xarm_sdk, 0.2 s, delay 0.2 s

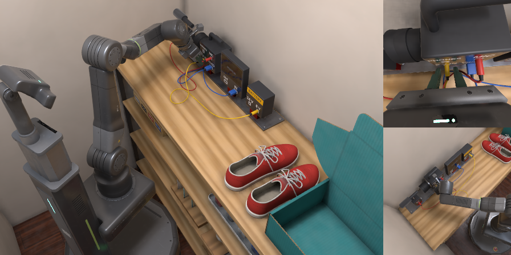R 624 -39 64, 47 -19 -86, -39 -92 0, 30. Camera -485 -848 1110, 54 42 -73, 59 -81 -3
arm.set_servo_cartesian([623.7, -38.6, 64.0, -179.9, -30.4, -22.8])
arm.set_gripper_position(236)

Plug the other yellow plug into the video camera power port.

arm.set_servo_cartesian([616.1, -35.7, 83.5, -180.0, -30.3, -22.8])
